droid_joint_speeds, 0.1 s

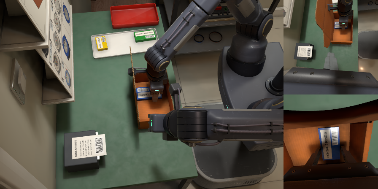R joints -36 49 -18 93 -7 48 28, 473 -33 20, 0 -1 -100, -1 -100 1, 63. L joints 27 18 34 85 -4 67 -90, 507 204 245, 21 -44 -87, -97 1 -24, 0. Torso joints 423. Base. Camera 620 555 1035, -8 -49 -87, -99 12 3

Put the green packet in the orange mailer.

[-0.14, -0.35, -0.01, -0.18, -0.02, 0.55, 0.01, 0.43, 0.00, 0.01, 0.00, -0.01, 0.00, 0.00, 0.00, 1.00, -0.001, 0.000, 0.000, 0.00]
